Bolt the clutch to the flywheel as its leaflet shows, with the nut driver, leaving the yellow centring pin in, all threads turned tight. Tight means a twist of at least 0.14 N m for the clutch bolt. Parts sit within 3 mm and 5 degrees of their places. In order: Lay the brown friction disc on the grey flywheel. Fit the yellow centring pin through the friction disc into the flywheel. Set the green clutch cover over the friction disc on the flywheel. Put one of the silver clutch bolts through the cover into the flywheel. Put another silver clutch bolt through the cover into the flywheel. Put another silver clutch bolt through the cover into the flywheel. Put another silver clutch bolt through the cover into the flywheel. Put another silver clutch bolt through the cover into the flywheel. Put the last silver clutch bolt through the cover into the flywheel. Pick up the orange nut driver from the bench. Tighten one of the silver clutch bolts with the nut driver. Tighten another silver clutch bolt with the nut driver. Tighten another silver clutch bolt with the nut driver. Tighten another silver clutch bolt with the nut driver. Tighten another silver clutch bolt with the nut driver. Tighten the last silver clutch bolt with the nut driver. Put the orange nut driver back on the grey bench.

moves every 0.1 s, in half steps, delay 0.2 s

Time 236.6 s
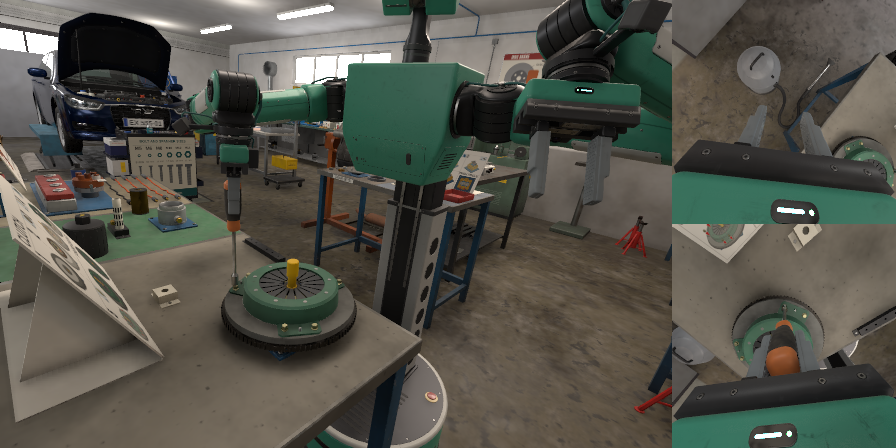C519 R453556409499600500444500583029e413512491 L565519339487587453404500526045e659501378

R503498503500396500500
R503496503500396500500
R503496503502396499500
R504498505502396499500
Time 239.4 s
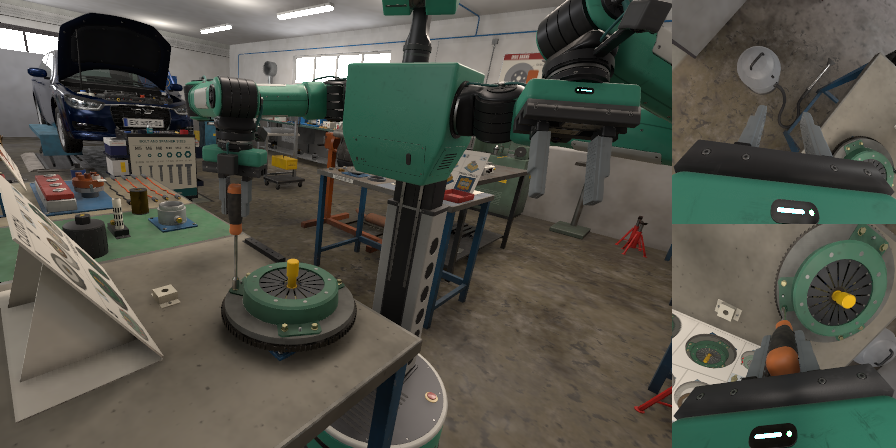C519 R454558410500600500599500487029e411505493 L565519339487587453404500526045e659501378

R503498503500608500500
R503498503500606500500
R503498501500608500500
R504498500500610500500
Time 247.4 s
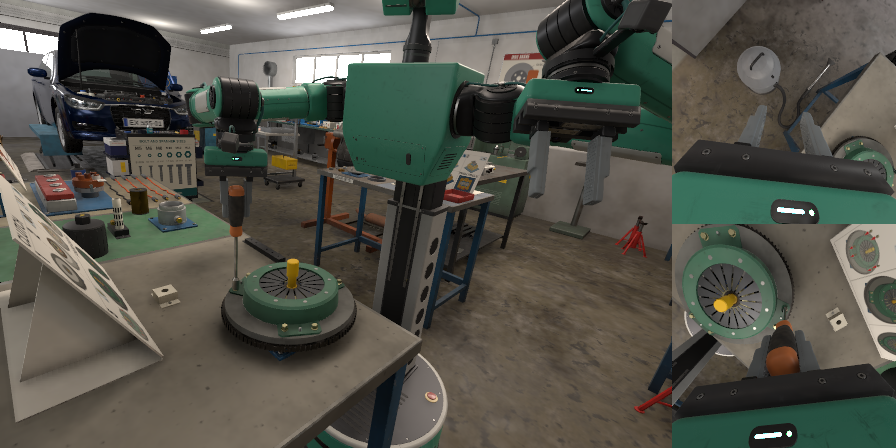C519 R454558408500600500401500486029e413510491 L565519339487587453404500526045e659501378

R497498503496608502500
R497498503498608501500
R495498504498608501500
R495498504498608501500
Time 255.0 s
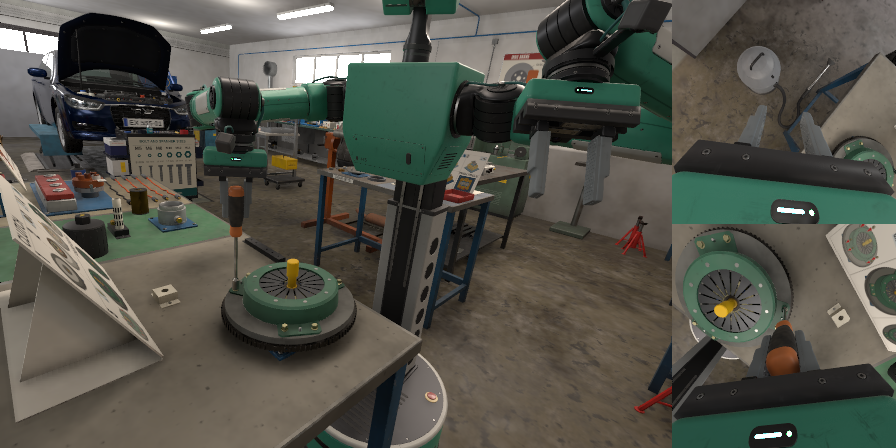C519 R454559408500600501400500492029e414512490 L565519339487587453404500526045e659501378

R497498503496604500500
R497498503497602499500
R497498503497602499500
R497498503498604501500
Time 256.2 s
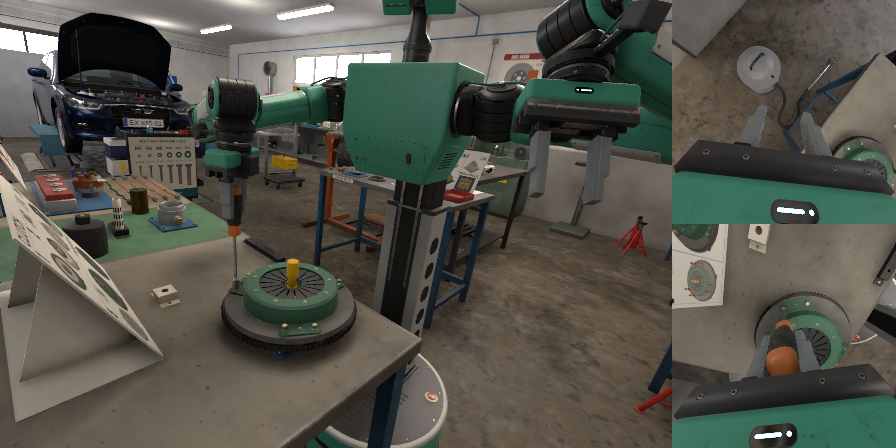C519 R453559409499600501537500593029e415519491 L565519339487587453404500526045e659501378

hold
R499496503499502498500
R499492503500498500500
R499484503498498501500e496484500
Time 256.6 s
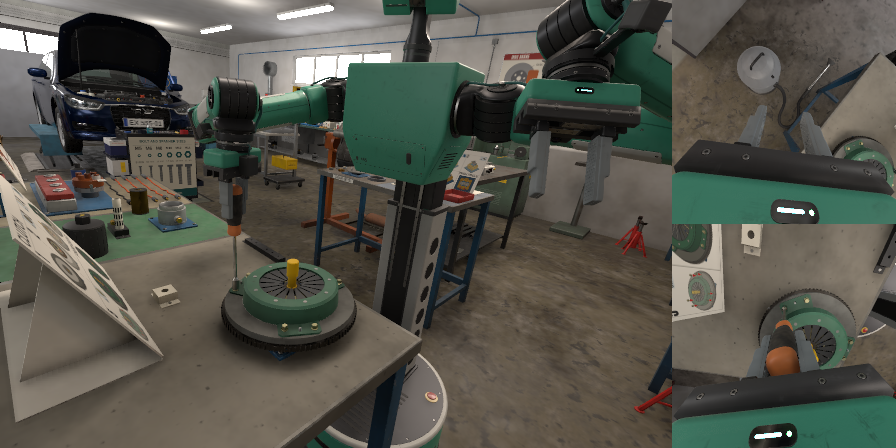C519 R453559409499600501542500591029e415519491 L565520339487587453404500526045e659501378

R499476503498492501500e491464500
R499464503498456501500e491450495
R503460501498416501500
R508472503500398500500
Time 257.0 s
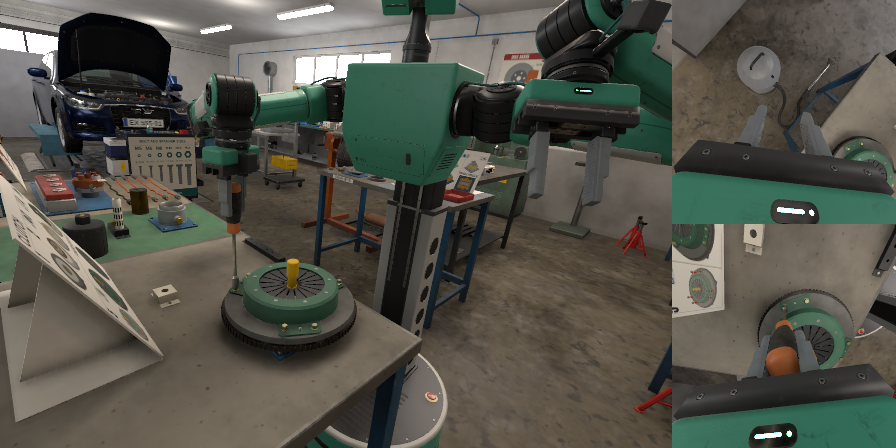C519 R453554409499600500519500598029e413513491 L565519339487587453404500527045e659501378

R512476503500396500500
R522476510500396500500
R534480517500396500500
R543486522500396500500
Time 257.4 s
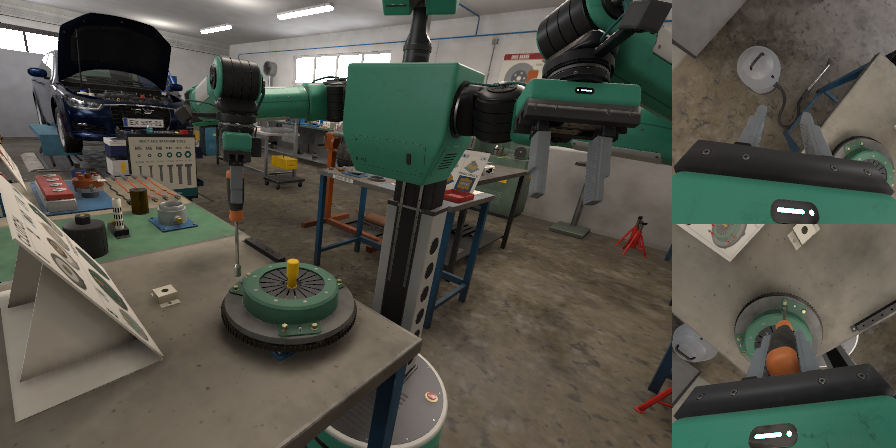C519 R457549410500600499444500583029e413508490 L565520338487587453404500526045e659501378

R546490523500396500500
R547494525502396499500
R550498527502396499500
R553498528500396500500
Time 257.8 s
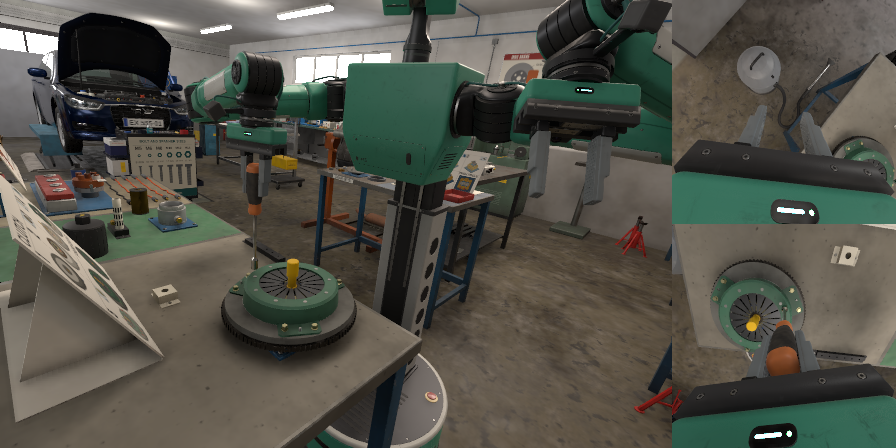C519 R467547415500600500402500519029e413506489 L565519339487587453404500526045e659501378

R553498528500394500500
R552498527500396500500
R551498525500396500500
R551498520502396499500
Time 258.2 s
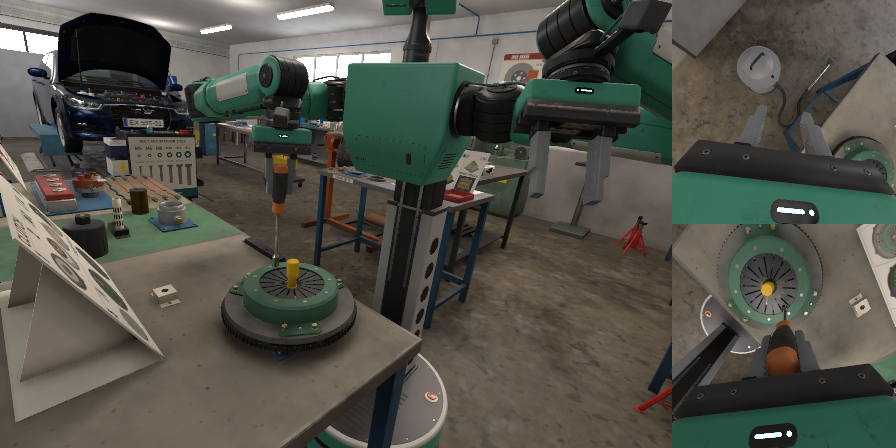C519 R477547419500600499412500452029e415506486 L565519339487587453404500526045e659501378

R552498518502396499500
R553498515500398500500
R554498512500396500500
R553498510501396502500
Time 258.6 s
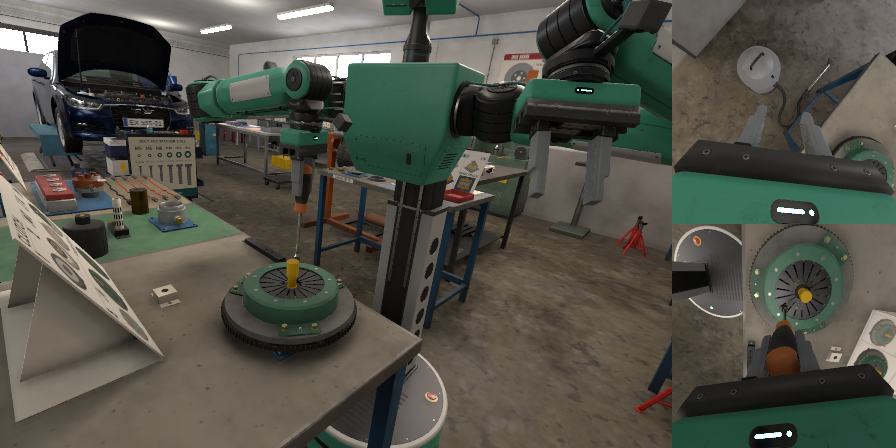C519 R489547423501600500472500404029e418505481 L565520339487587453404500526045e659501378

R551498510501396502500
R548498509502396499500
R546498509502396499500
R544500508500396500500
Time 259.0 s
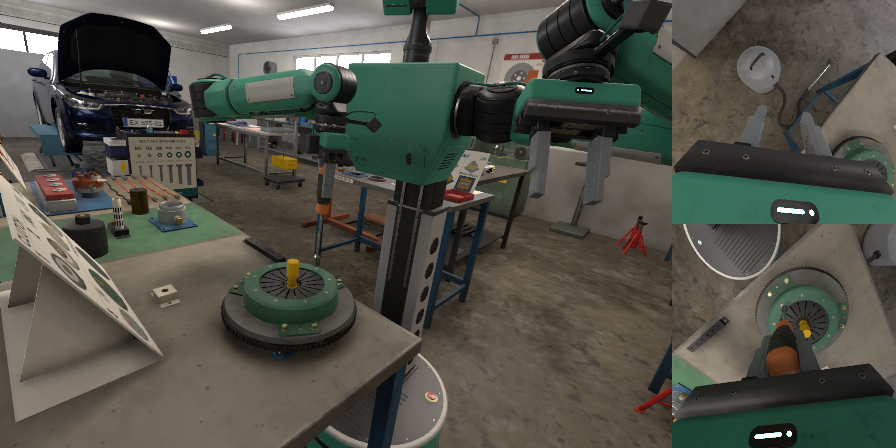C519 R500547424500600501548500412029e424504474 L565520339487587453404500526045e659501378

R538504506500396500500
R529508504502396499500
R521512503502396499500
R512514503500396500500
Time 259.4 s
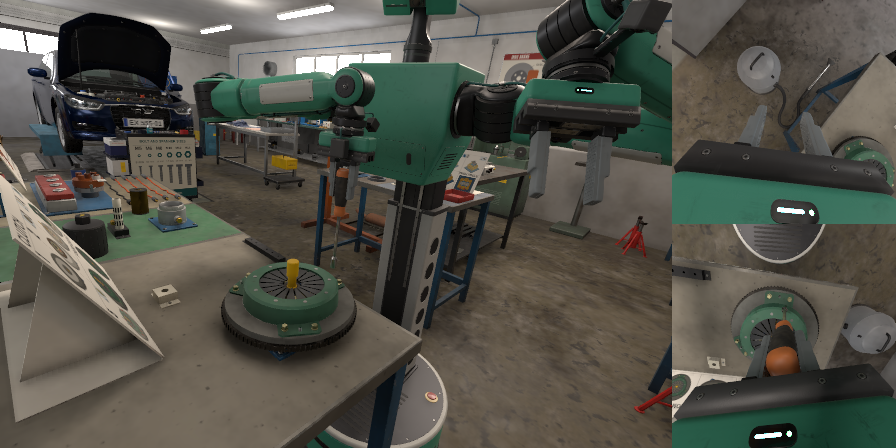C519 R508548425500600501596500473029e428504468 L565519339487587453404500526045e659501378

R505514502500400500500
R501512502500416500500
R499512503500440500500
R499510503500468500500
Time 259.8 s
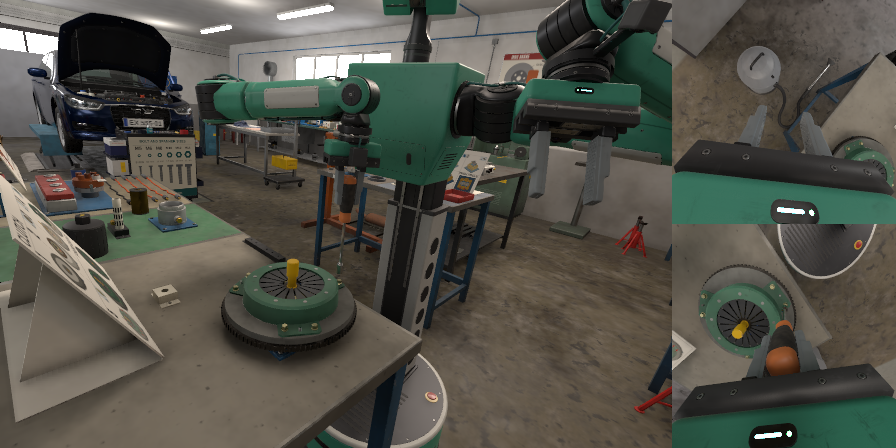C519 R510552424500600500588500548029e429505467 L565519339487587453404500526045e659501378

R501508502
R502506504
R500504504
hold
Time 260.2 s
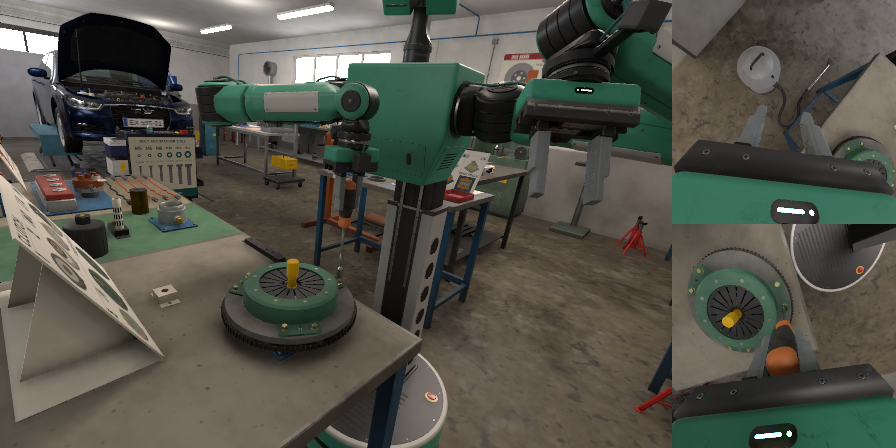C519 R510554424500600501583500556029e429506467 L565519339487587453404500526045e659501378

R499498503
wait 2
R501502502
R501506502
R502510504
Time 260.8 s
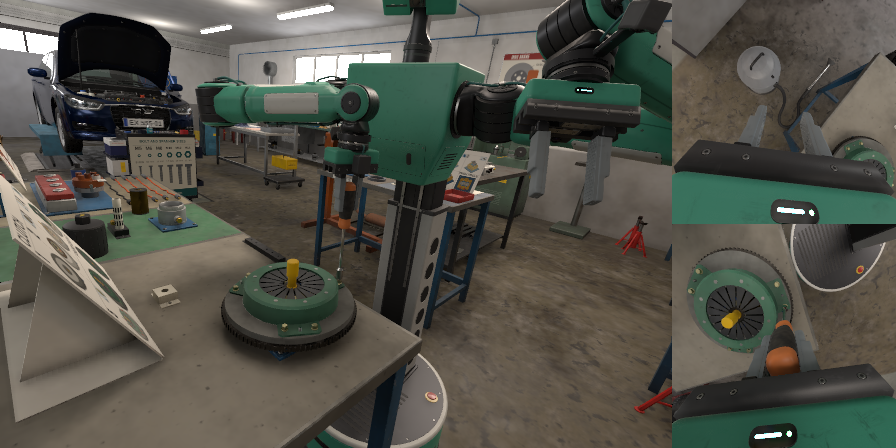C519 R510555424500600500583500555029e429506467 L565519339487587453404500526045e659501378

R500510504
R499506503
hold
hold
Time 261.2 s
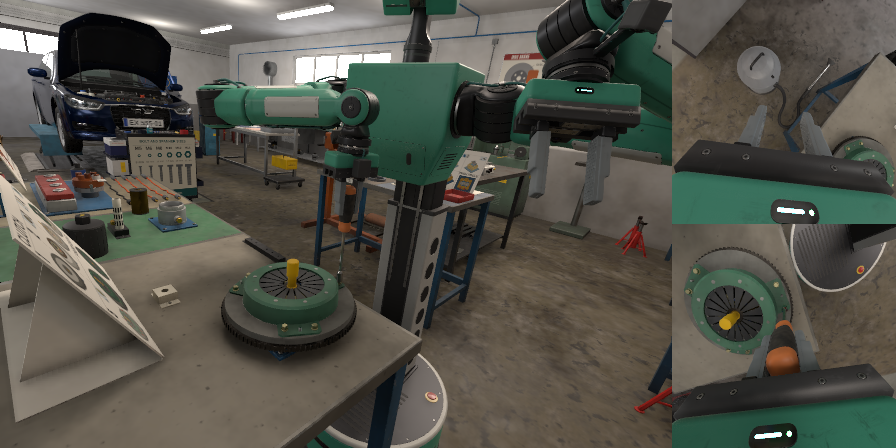C519 R510557424500600501583500555029e429507468 L565519339487587453404500526045e659501378

R502498504498544501500
R503498505498590501500
R504498505498608501500
R504498505498608501500
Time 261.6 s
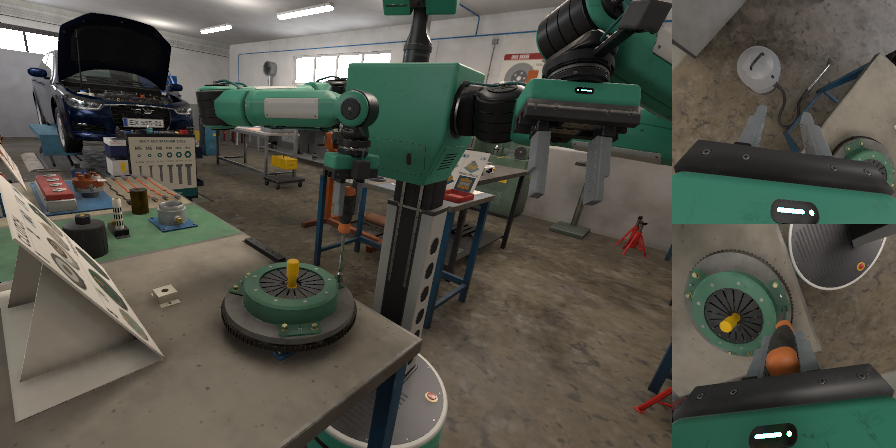C519 R510557425500600501594500535029e430508467 L565519339487587453404500526045e659501378

R503498503497608499500
R503498503499608498500
R503498501499608498500e504522500
R504498500497608499500
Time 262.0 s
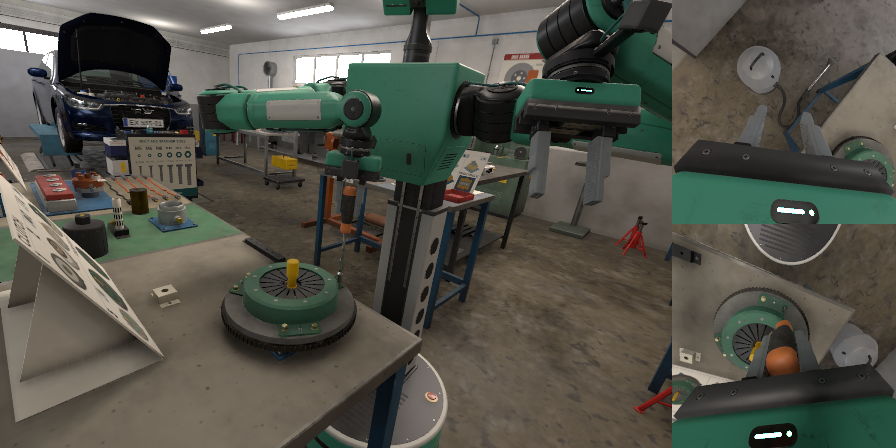C519 R511557425500600501590501456029e430511467 L565519339487587453404500526045e659501378

R504498500497608499500
R503498501497608499500e499484498
R502498499497608499500
R502498499497608499500
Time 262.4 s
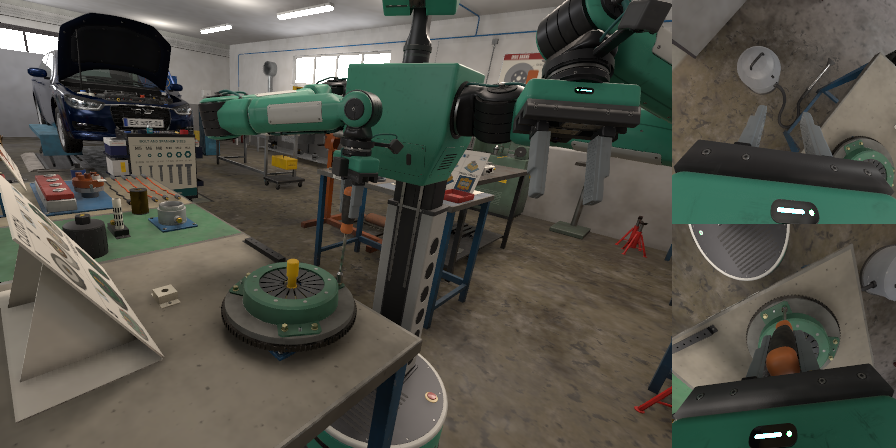C519 R512557424500600501530501405029e431512467 L565519339487587453404500527045e659501378

R502498499497606499500
R499498498497608499500
R499498498497610497500
R497498499497608497500e498490501
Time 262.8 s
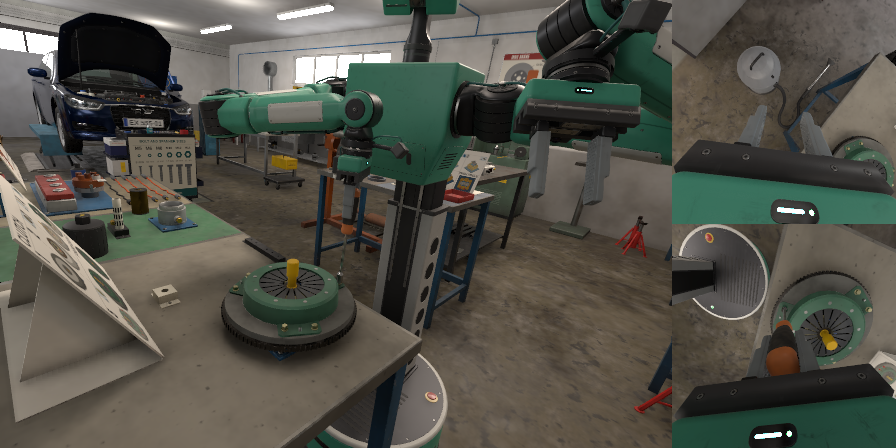C519 R512557423500600501451500413029e432514466 L565519339487587453404500526045e659501378

R497498499497608499500e492476502
R498498501497608499500
R498498501496608500500
R496498502496608500500
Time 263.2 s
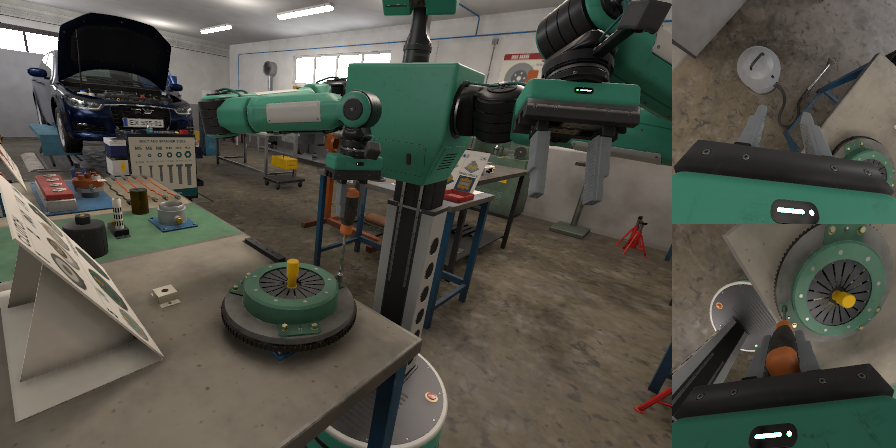C519 R511557423500600501403500476029e431512467 L565519339487587453404500527045e659501378

R496498502497608499500
R496498502497608499500e494480501
R497498503496608500500
R497496503496608500500
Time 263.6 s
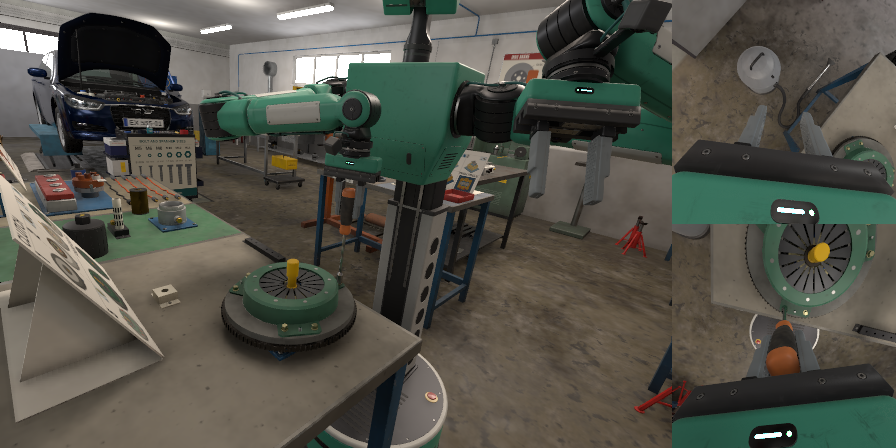C519 R511558423500600501422499562029e431512467 L565520339487587453404500526045e659501378

R498496505496608500500
R498496505497602499500
R497494503497564499500
R499490503497522499500
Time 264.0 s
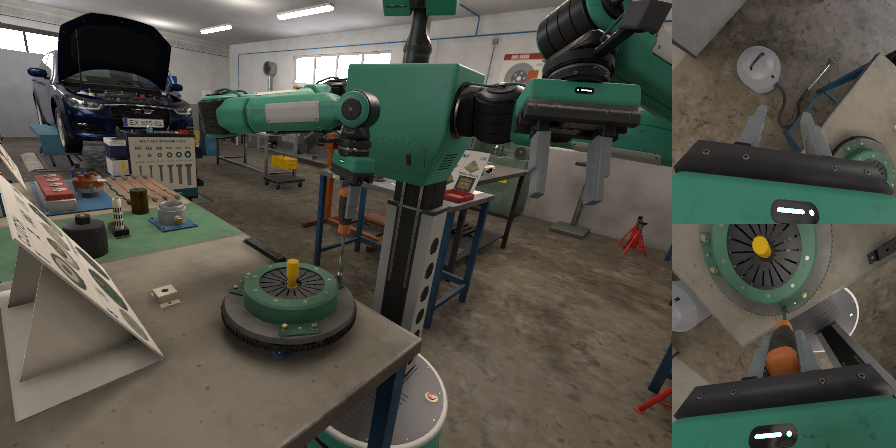C519 R510557423499600500481499598029e431514467 L565519339487587453404500526045e659501378

R499486503
R501486502498492501500
R501492502500456500500
R500496500500418500500
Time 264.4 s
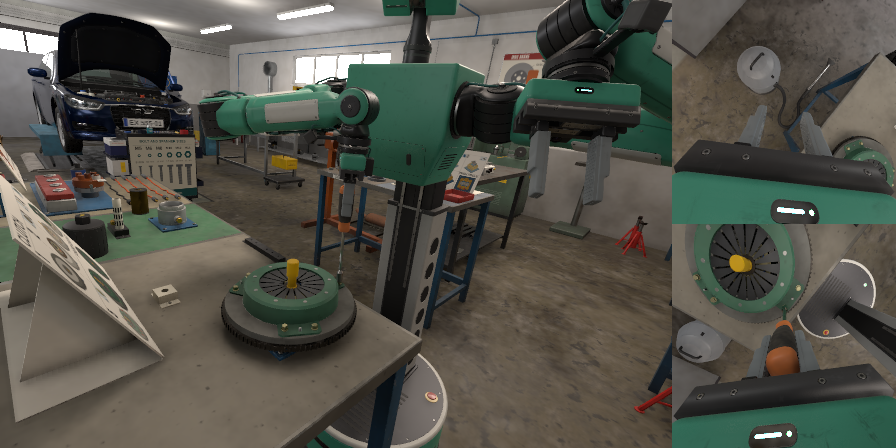C519 R510555423499600500497500600029e431513467 L565519339487587453404500526045e659501378

R502498499500400500500
R503498501500396500500
R503498503500396500500
R503498503501396502500
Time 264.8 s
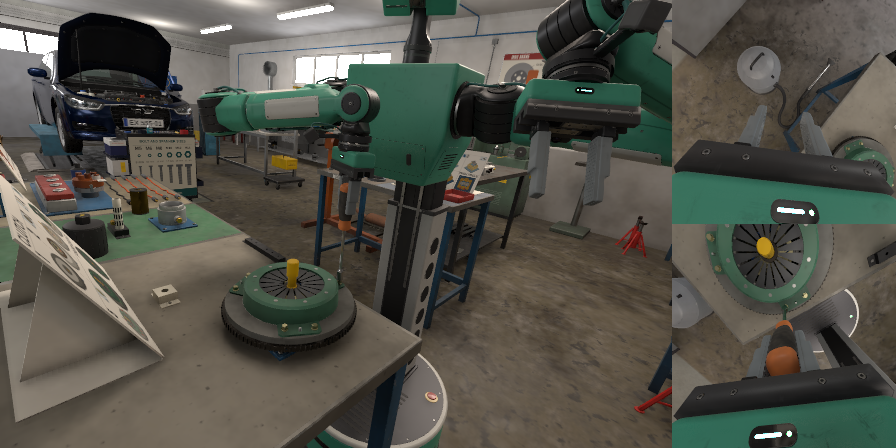C519 R510555423500600499434500575029e430510467 L565519339487587453404500526045e659501378

R503498503501396502500
R503496503500396500500
R503496503502396499500
R504498505502396499500
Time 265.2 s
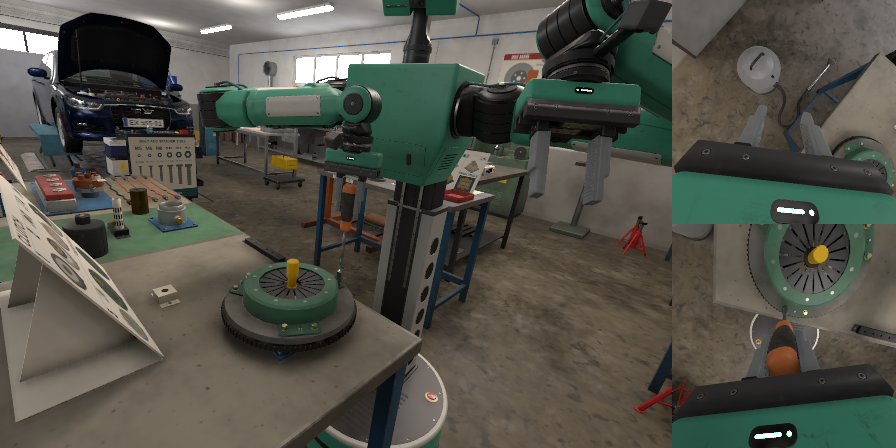C519 R511555423500600499401500517029e430508466 L565519339487587453404500526045e659501378

R504498505500396500500
R503498507500396500500
R502498508500396500500
R501498506500396500500
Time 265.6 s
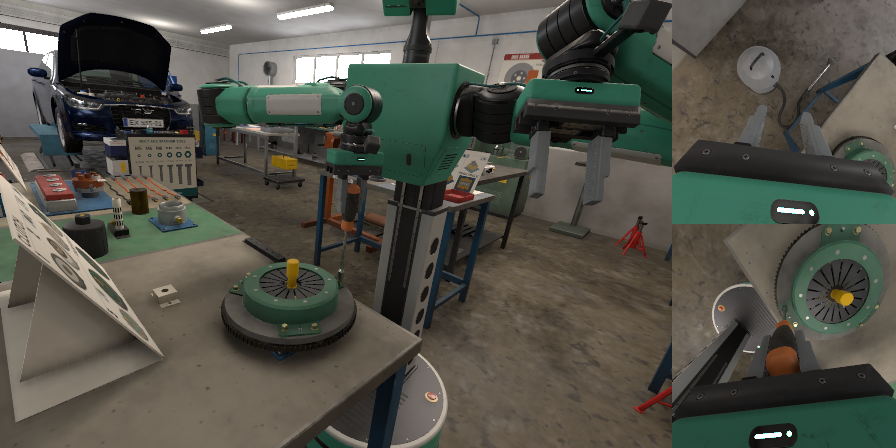C519 R512555423500600499418500443029e430505466 L565519339487587453404500526045e659501378

R501498506502396499500
R499498507503396501500
R499498507501396502500
R499496507500396500500
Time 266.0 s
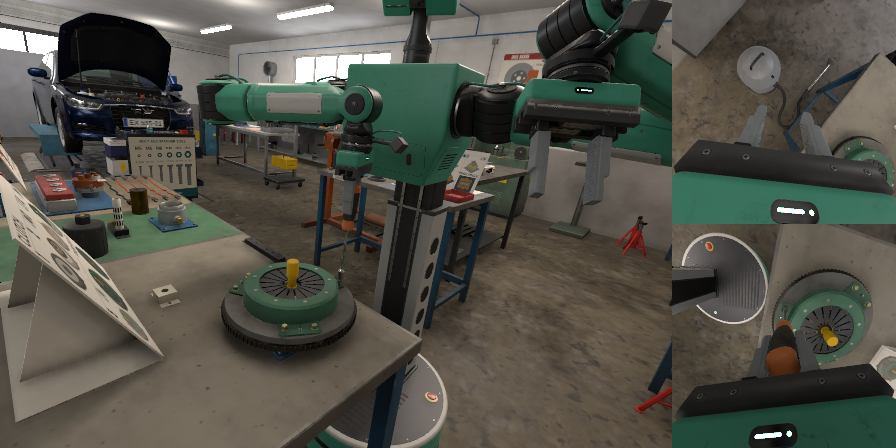C519 R512555424501600500492501400029e430504466 L565519339487587453404500526045e659501378

R498496505500396500500
R496498506502396499500
R496500506503396501500
R495498504501396502500
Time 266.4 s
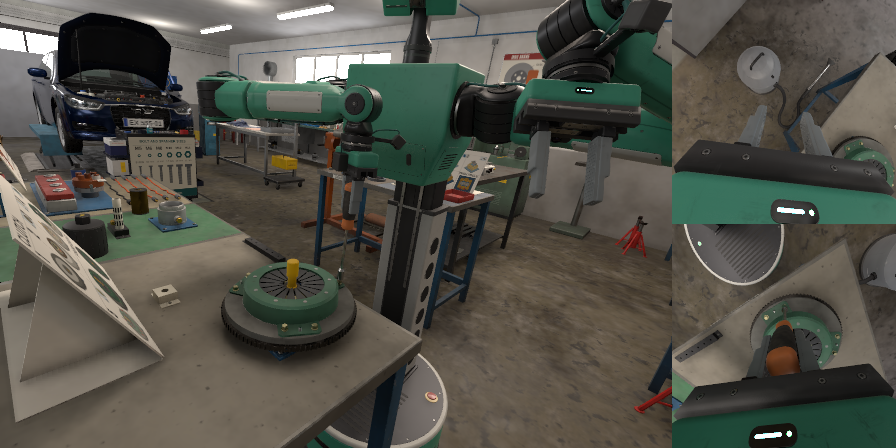C519 R512555425501600501565500424029e430502466 L565519339487587453404500526045e659501378

R495498504500396500500
R495498503500398500500
R496498502500398500500
R496496502500400500500
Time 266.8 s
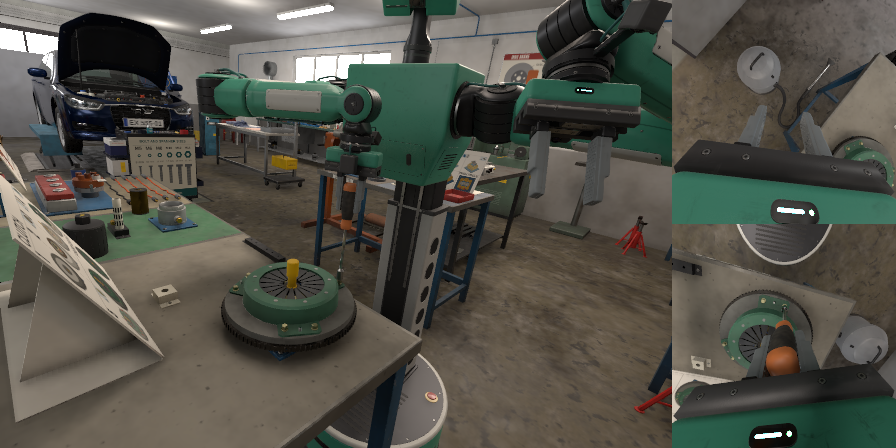C519 R511555425500600501599500483029e429501467 L565520339487587453404500526045e659501378

R496496502501416502500
R498498501501440502500
R501502502500468500500
R499504503500490500500
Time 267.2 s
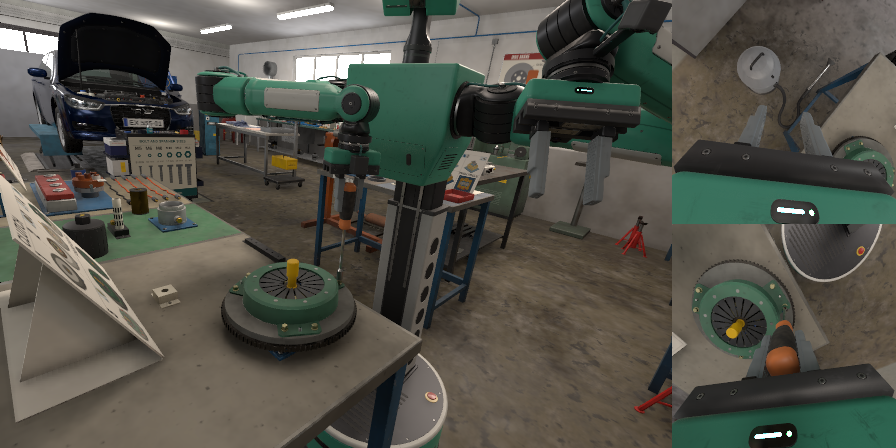C519 R510555425499600500588500548029e429500467 L565519339487587453404500526045e659501378

R500508504
R500510504
R500510504
R499510503
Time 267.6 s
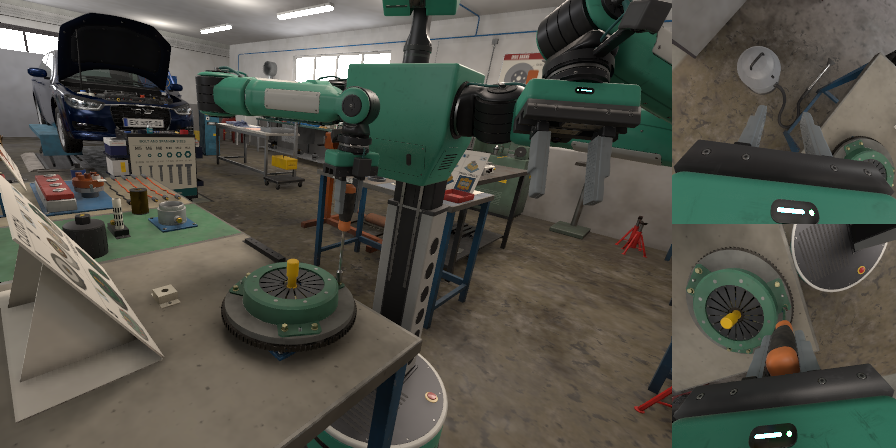C519 R510556424499600500583501556029e429500467 L565519339487587453404500526045e659501378

hold
hold
R500502504
R500496504
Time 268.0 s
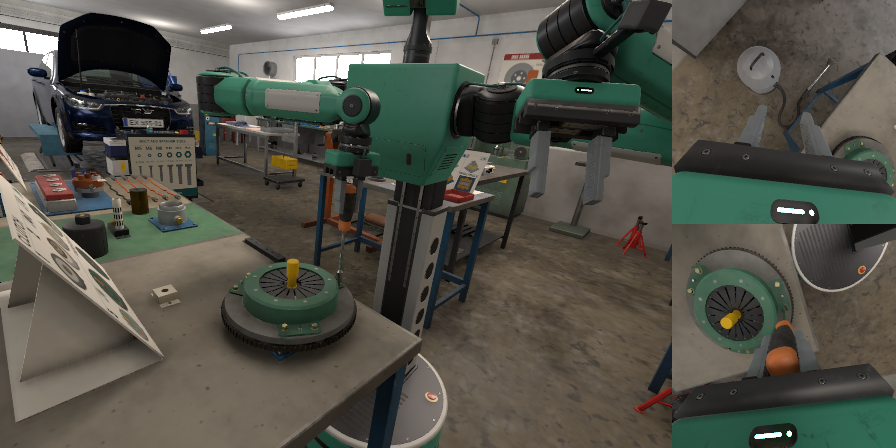C519 R510556424499600500583501556029e429500467 L565519339487587453404500526045e659501378

hold
R502498504
R502504504
R502508504
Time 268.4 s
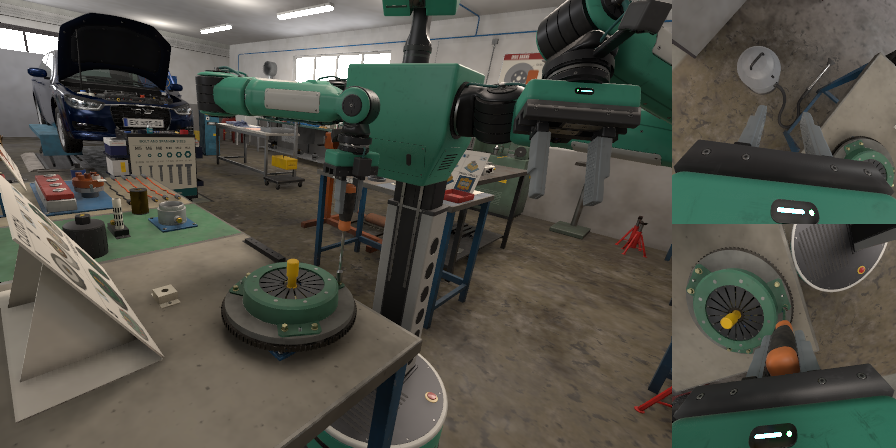C519 R510556424499600501583500556029e429500467 L565520338487587453404500527045e659501378

R501506502
hold
hold
R500498504
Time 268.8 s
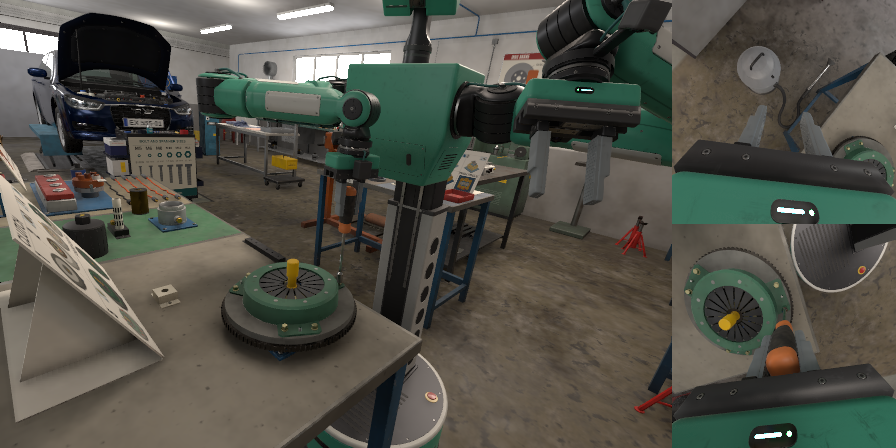C519 R511557425499600501583500555029e429501467 L565519339487587453404500526045e659501378

R500498504499508498500
R502498504499544498500
R503498505497584499500
R504498505497604499500
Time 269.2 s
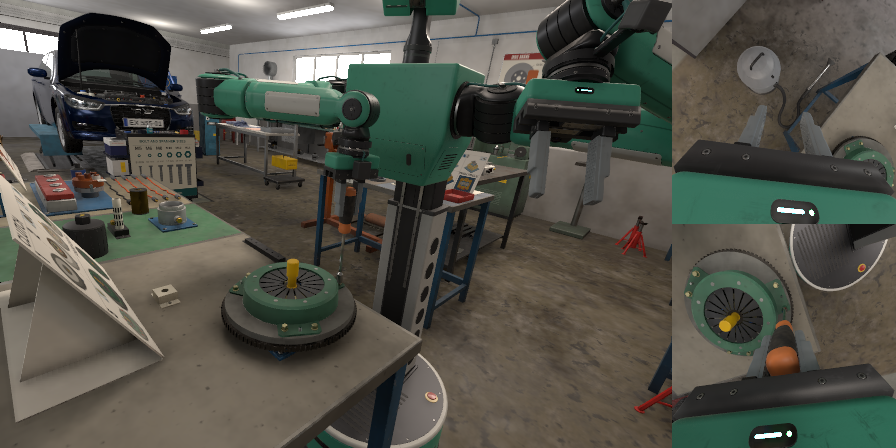C519 R511557425499600501590500543029e429501467 L565519339487587453404500526045e659501378

R504498505499608498500
R505498502499610498500
R505498502499608498500
R505498502497608499500
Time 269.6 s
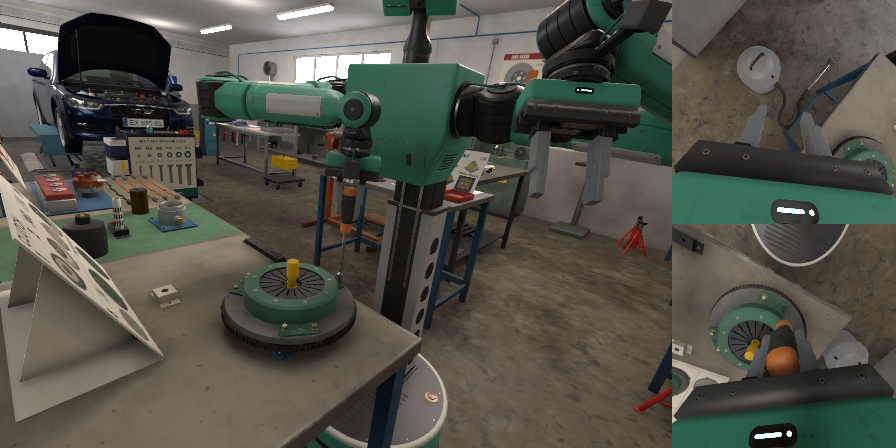C519 R511557425500600501590501456029e430503466 L565519339487587453404500526045e659501378

R505498502497608499500
R504498500499608498500
R502498499498608496500
R502498499497608497500
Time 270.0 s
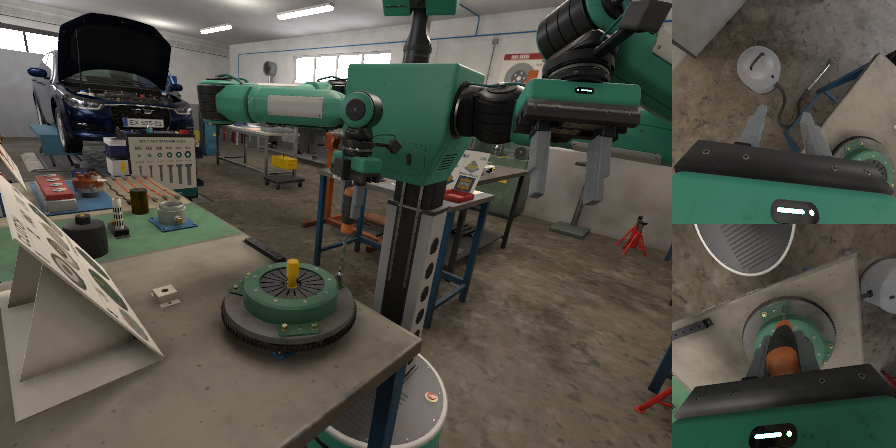C519 R512558424499600501539501408029e431505466 L565519339487587453404500526045e659501378

R502498499497608499500
R502498499497608499500
R501498497497608497500
R499498498497608497500
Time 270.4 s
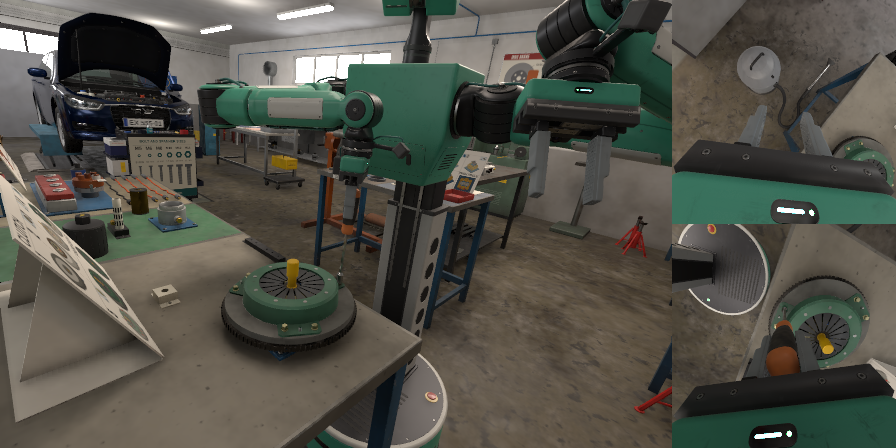C519 R512558424500600500460500408029e431507466 L565519339487587453404500527045e659501378

R499498498497608497500
R498498501497608499500
R498498501497608499500
R496498502497608497500
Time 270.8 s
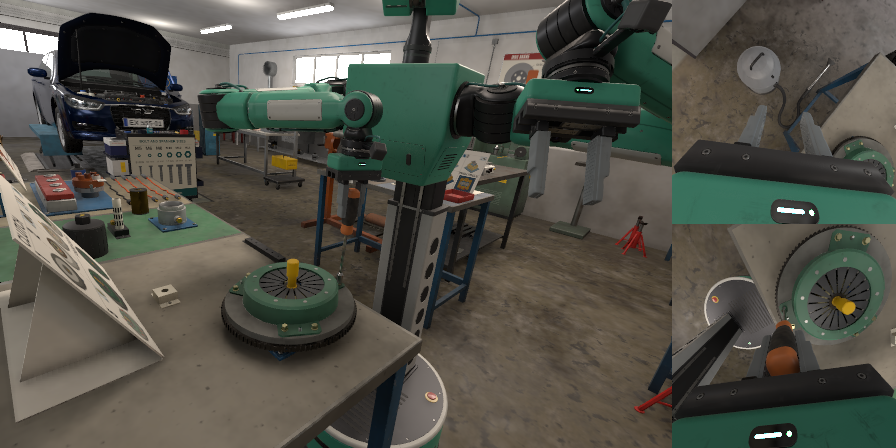C519 R512558423499600500403499476029e431510466 L565519339487587453404500526045e659501378

R496498502497608497500
R496498502497608499500
R497498503497608499500
R497498503497608499500e495488503
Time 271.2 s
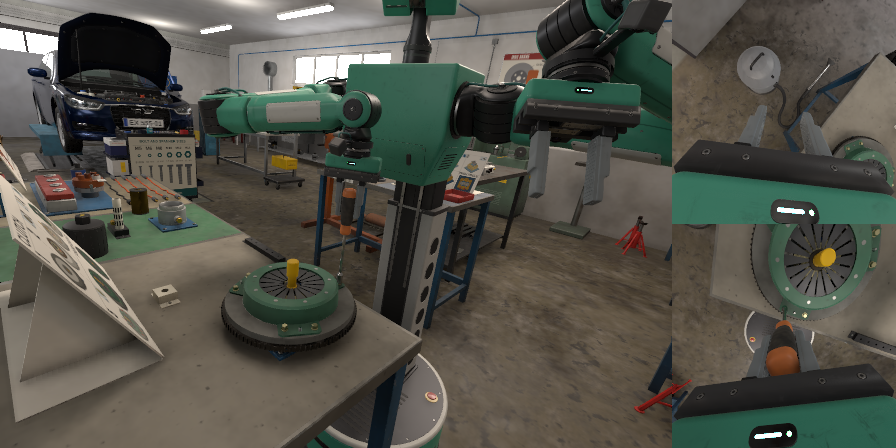C519 R511558423499600500411499545029e431513467 L565519339487587453404500526045e659501378

R498498505497608499500
R498498505497606499500e495498504
R499496507497600499500
R498494505497564499500
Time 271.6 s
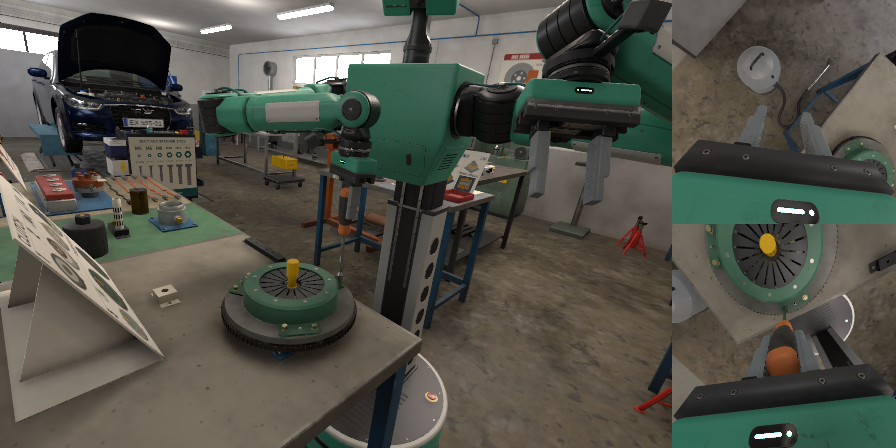C519 R510558423499600501480499598029e431512467 L565519339487587453404500526045e659501378

R499490503
R501486502
R501486502499492498500
R501490502500456500500
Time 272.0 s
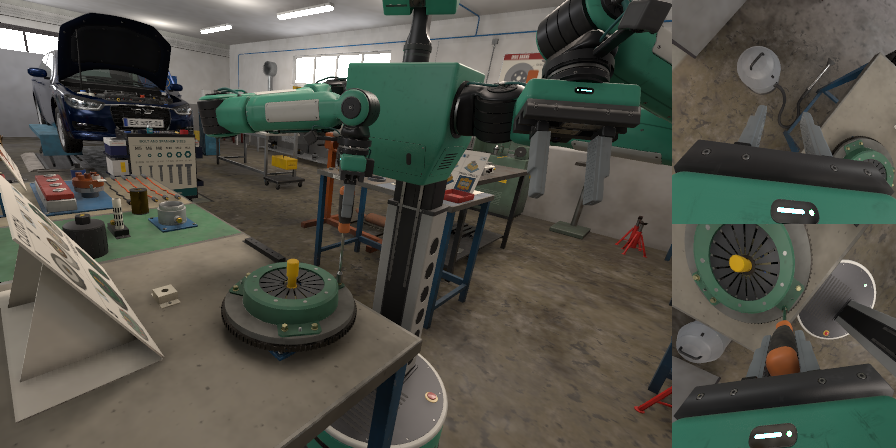C519 R510556423499600500499500600029e431512467 L565519339487587453404500526045e659501378

R500496500500418500500
R502498499500400500500
R503498501500396500500
R503498501500396500500
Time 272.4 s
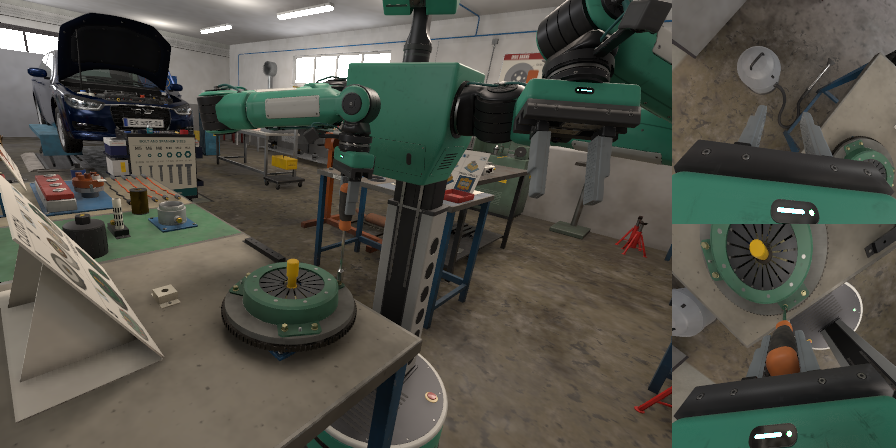C519 R511555423500600500442500581029e430510467 L565519339487587453404500526045e659501378

R503498501500398500500
R503498503500396500500
R506498504500396500500
R504498505500396500500
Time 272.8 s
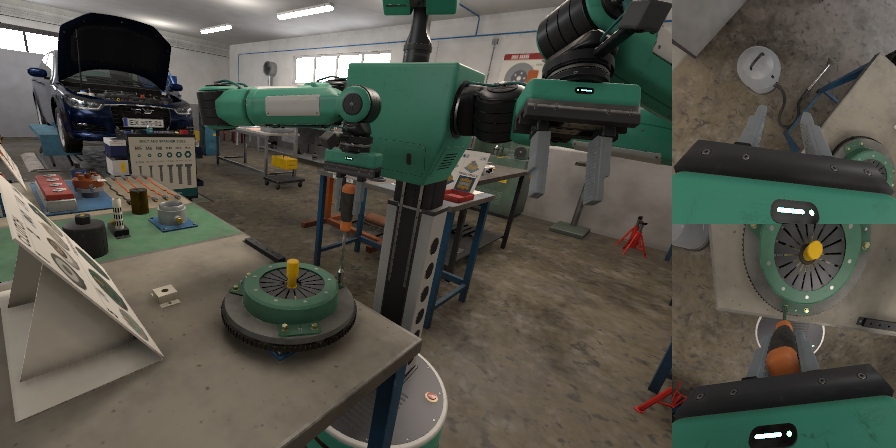C519 R511555423500600499401500517029e430507467 L565519339487587453404500526045e659501378

R504498505501396502500
R503498505501396502500
R503496505502396499500
R503496507502396499500
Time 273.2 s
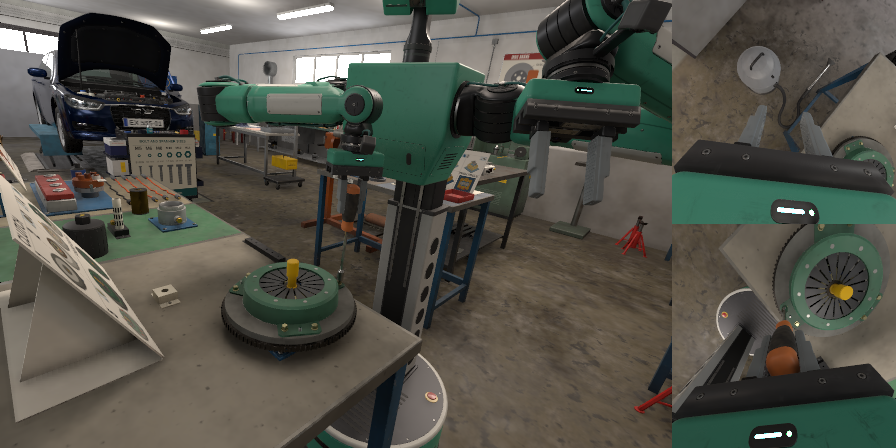C519 R512555423500600499413500450029e431505466 L565519339487587453404500526045e659501378

R502498508500396500500
R502498508500396500500
R499498507502396499500
R499498507503396501500
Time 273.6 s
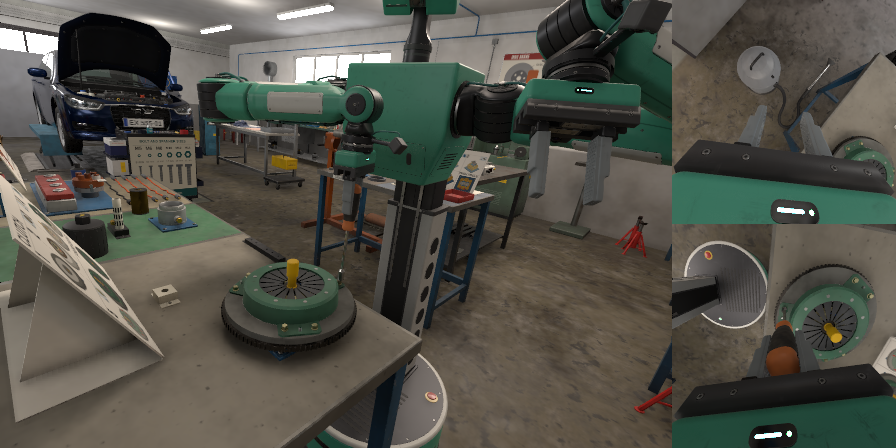C519 R513555424501600500473500404029e430503466 L565519339487587453404500526045e659501378

R498498505501396502500
R498498505500396500500
R496498506502396499500
R496498506502396499500
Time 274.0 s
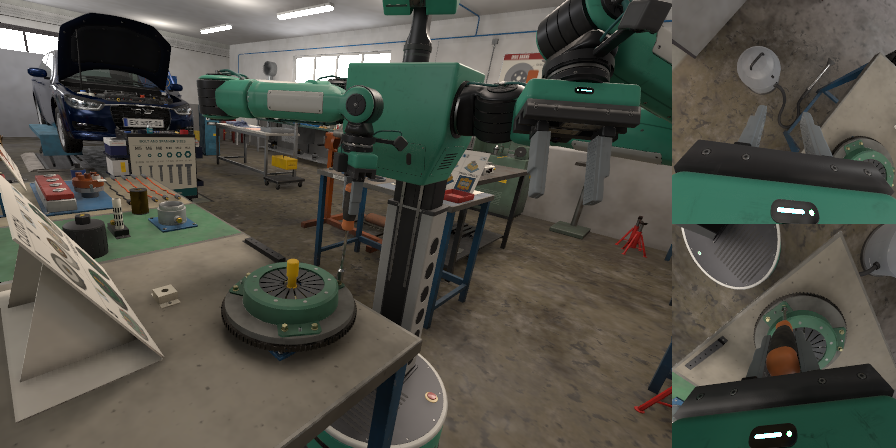C519 R512555424500600500549500413029e430501466 L565520339487587453404500526045e659501378

R495498504500396500500
R495498504500396500500
R495496504501398502500
R495496503501396502500
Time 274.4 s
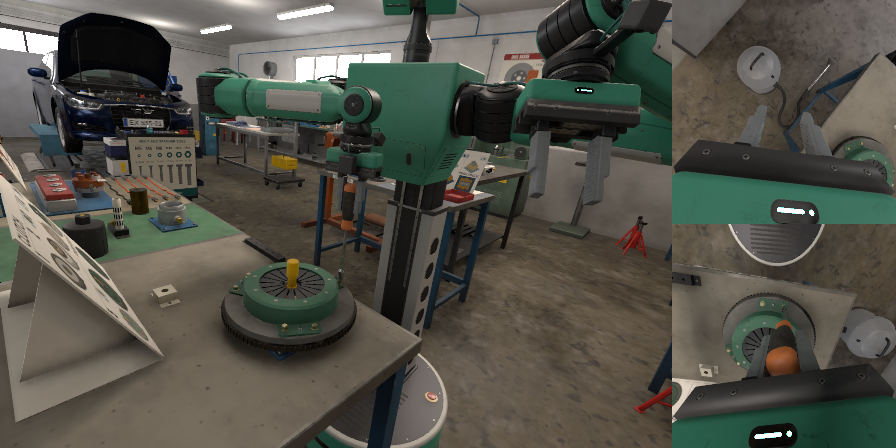C519 R511555425500600501596500473029e429500467 L565519339487587453404500526045e659501378

R496498502500400500500
R496498502500418500500
R496498502500440500500
R499502503500466500500
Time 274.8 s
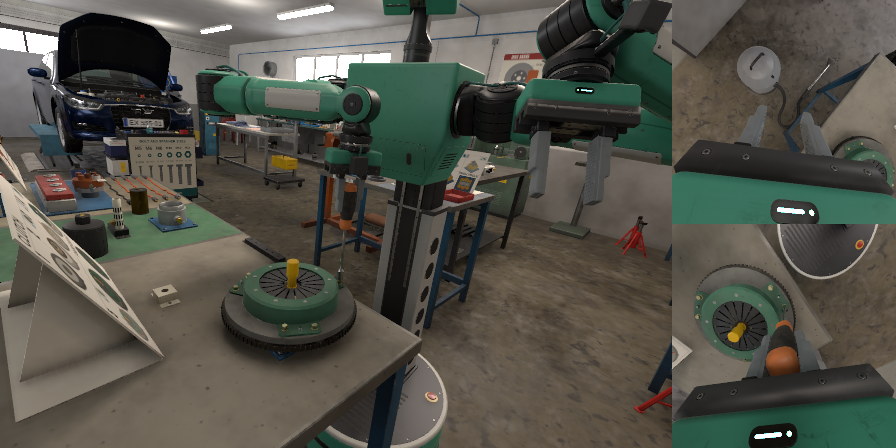C519 R511555425500600500590500543029e429499467 L565519339487587453404500526045e659501378

R502504504
R502508504
R499510503
hold
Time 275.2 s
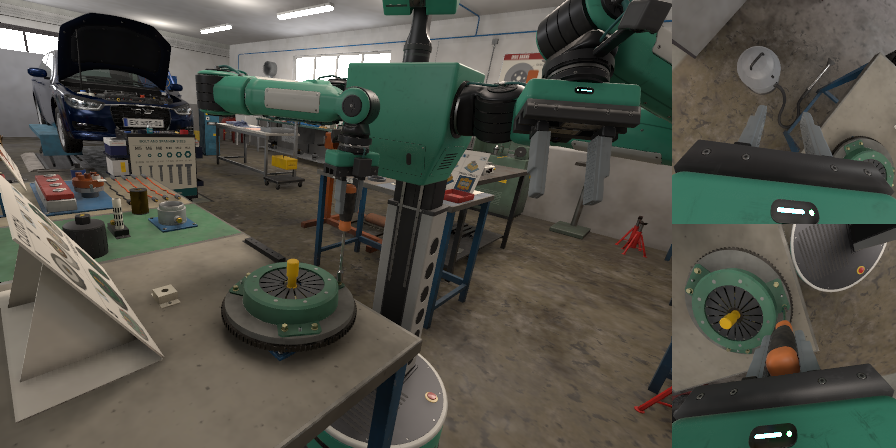C519 R510557425499600501583500556029e429500467 L565519339487587453404500526045e659501378

R499500503
hold
hold
R502498504500546500500
R504498505498590501500
